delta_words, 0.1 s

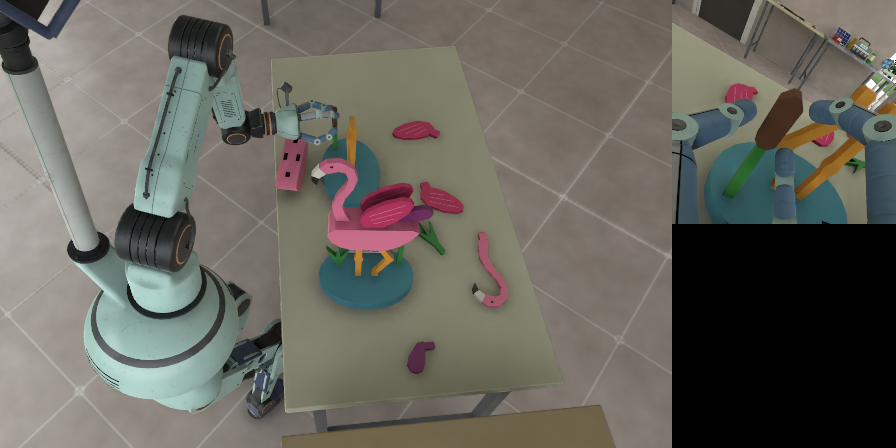R -22 1038 1003, 98 9 19, 18 1 -98, 48, tips 0 -33 146, 27 16 146, -27 16 146. Base. Camera 1201, -1 84 54, 100 1 0

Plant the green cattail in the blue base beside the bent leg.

R left 8 up 1 near 2 open 1t500500500i500500500m498501501
